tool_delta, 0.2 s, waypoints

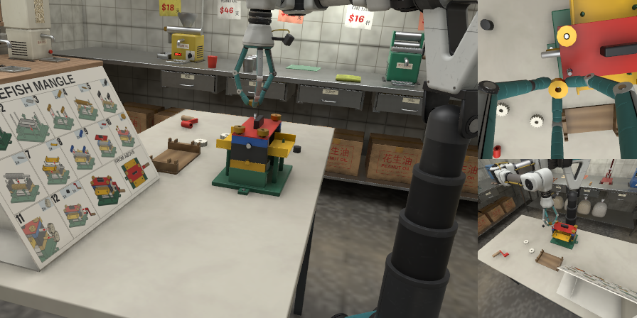R 55 237 1133, 0 100 0, -79 0 -61, 21, tips 0 -16 198, 15 10 199, -14 8 199. Base. Camera 413, 2 34 94, 100 -6 0

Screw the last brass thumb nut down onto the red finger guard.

R521509499500500479485t500519494i475486489m525485489 B500500500
